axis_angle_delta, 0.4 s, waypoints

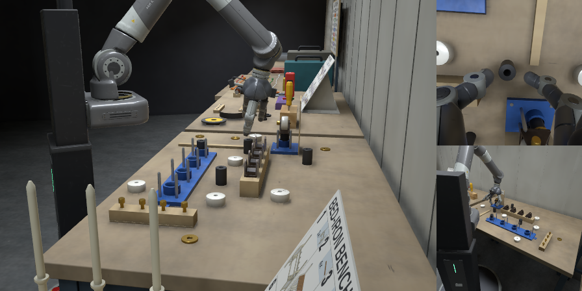R 484 -183 93, -18 12 -98, 54 84 0, 43, tips 0 -34 176, 30 125 156, 0 32 178, -30 125 157. Base. Camera -207 -1558 443, 37 89 -26, 92 -39 -1

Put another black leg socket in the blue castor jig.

position: 0.1 -0.3 -2.6; rotation: -0.33 -0.61 -0.72 0.4; thumb: 0.0 0.0 0.0; index: 0.0 0.0 0.0; middle: 0.0 0.0 0.0; ring: 0.0 0.0 0.0
base: 0.0 0.0 0.0
